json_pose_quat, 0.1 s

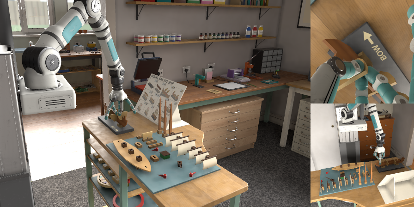R 475 290 123, 2 2 -100, -9 100 2, 3, tips 0 -9 146, 91 -29 145, 6 7 147, -6 7 146, -91 -30 145. Base. Camera -27 -1207 703, 42 85 -31, 90 -44 2
{"arm": {"position": [0.475, 0.290, 0.123], "rotation": [0.012, -0.044, 0.999, 0.008], "gripper": 0.003, "thumb": [0.000, -0.009, 0.146], "index": [0.091, -0.029, 0.145], "middle": [0.006, 0.007, 0.147], "ring": [-0.006, 0.007, 0.146], "little": [-0.091, -0.030, 0.145]}, "base": [0.000, 0.000, 0.000]}

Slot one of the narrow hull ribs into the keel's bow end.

{"arm": {"position": [0.476, 0.290, 0.101], "rotation": [0.013, -0.044, 0.999, 0.009], "gripper": 0.000, "thumb": [0.000, 0.004, 0.137], "index": [0.090, -0.029, 0.145], "middle": [-0.004, -0.006, 0.137], "ring": [0.002, -0.003, 0.138], "little": [-0.091, -0.030, 0.144]}}
